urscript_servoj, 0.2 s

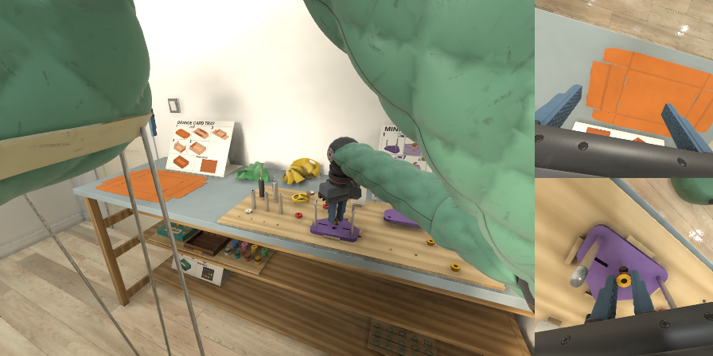R joints 11 40 -34 107 40 -85 -11, 615 -275 59, 7 8 -99, -74 67 0, 19. L joints 24 68 -33 111 69 -91 31, 643 506 288, 0 0 -100, 0 100 0, 110. Torso joints 944. Base. Camera -77 -389 458, 84 41 -36, 42 -91 -5
servoj([0.1914, 0.7049, -0.5977, 1.8754, 0.7060, -1.4921, -0.1890]) # right
rq_move(210) # right
servoj([0.4267, 1.1812, -0.5711, 1.9344, 1.1996, -1.5903, 0.5475]) # left
rq_move(0) # left
set_torso([0.944])
set_base([0.000, 0.000, 0.0000])

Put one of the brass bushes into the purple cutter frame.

servoj([0.1914, 0.7022, -0.5992, 1.8681, 0.7035, -1.4876, -0.1907]) # right
rq_move(255) # right
set_base([0.000, 0.000, 0.0001])
